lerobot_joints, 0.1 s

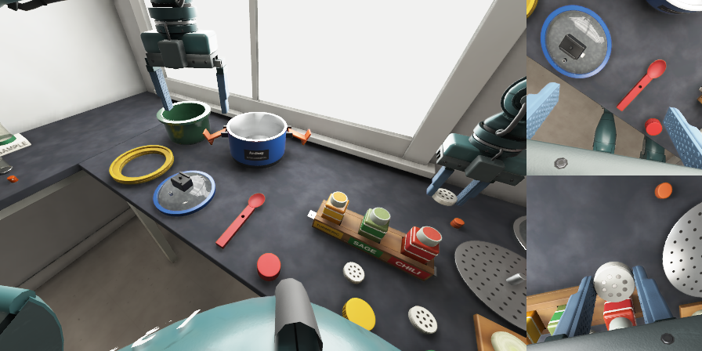R joints 119 65 -116 104 -78 88 -119, 437 -341 133, 1 0 -100, -43 -90 -1, 40. L joints 129 35 -110 84 -60 97 -135, 484 193 280, 0 0 -100, 0 -100 0, 110. Torso joints 307. Base. Camera 112 10 441, 73 9 -67, 12 -99 0
{"right_j1.pos": 119.3, "right_j2.pos": 65.3, "right_j3.pos": -115.7, "right_j4.pos": 104.3, "right_j5.pos": -78.4, "right_j6.pos": 87.8, "right_j7.pos": -118.7, "right_grip.pos": 36, "left_j1.pos": 128.6, "left_j2.pos": 34.8, "left_j3.pos": -110.5, "left_j4.pos": 83.6, "left_j5.pos": -59.5, "left_j6.pos": 96.8, "left_j7.pos": -135.1, "left_grip.pos": 100, "t1.pos": 307.1, "forward.pos": 0.0, "left.pos": 0.0, "turn_left.pos": 0.0}

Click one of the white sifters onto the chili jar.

{"right_j1.pos": 124.1, "right_j2.pos": 67.9, "right_j3.pos": -116.5, "right_j4.pos": 114.4, "right_j5.pos": -76.3, "right_j6.pos": 89.8, "right_j7.pos": -111.2, "right_grip.pos": 27, "left_j1.pos": 128.6, "left_j2.pos": 34.8, "left_j3.pos": -110.5, "left_j4.pos": 83.6, "left_j5.pos": -59.6, "left_j6.pos": 96.7, "left_j7.pos": -135.0, "left_grip.pos": 100, "t1.pos": 307.2, "forward.pos": -0.1, "left.pos": 0.0, "turn_left.pos": 0.0}
